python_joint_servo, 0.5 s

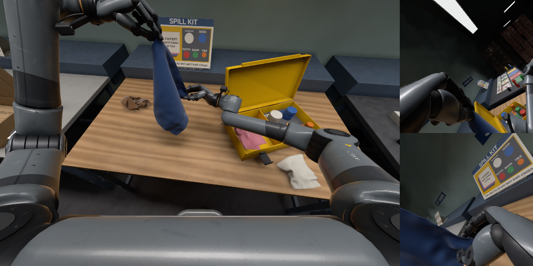R joints 50 42 -72 84 25 18 125, 628 69 249, -19 98 -9, 98 19 -1, 14, tips 17 30 123, 25 61 125, 6 60 124, -13 40 67. L joints 45 47 2 103 114 -76 -30, 561 123 508, 12 -65 -75, -13 74 -66, 0, tips 16 -41 125, 24 -53 125, 6 -47 125, -14 -43 56. Torso joints 717. Base. Head 0 55. Camera 122 0 661, 57 0 -82, 0 -100 0
right.servo_j([0.875, 0.727, -1.254, 1.459, 0.430, 0.312, 2.184])
right.gripper.move(0.014)
right.move_thumb(0.017, 0.030, 0.123)
right.move_index(0.025, 0.061, 0.125)
right.move_middle(0.006, 0.060, 0.124)
right.move_ring(-0.013, 0.040, 0.067)
left.servo_j([0.784, 0.823, 0.034, 1.792, 1.996, -1.318, -0.524])
left.gripper.move(0.000)
left.move_thumb(0.016, -0.041, 0.125)
left.move_index(0.024, -0.053, 0.125)
left.move_middle(0.006, -0.047, 0.125)
left.move_ring(-0.014, -0.043, 0.056)
torso.move(0.717)
base.move(0.000, 0.000, 0.000)
head.move(0.001, 0.961)

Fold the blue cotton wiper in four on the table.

right.gripper.move(0.000)
right.move_thumb(0.017, 0.036, 0.123)
right.move_index(0.024, 0.052, 0.125)
right.move_middle(0.006, 0.052, 0.124)
left.move_thumb(0.019, -0.063, 0.117)
left.move_index(0.023, -0.042, 0.121)
left.move_middle(0.006, -0.039, 0.120)
left.move_ring(-0.013, -0.042, 0.056)
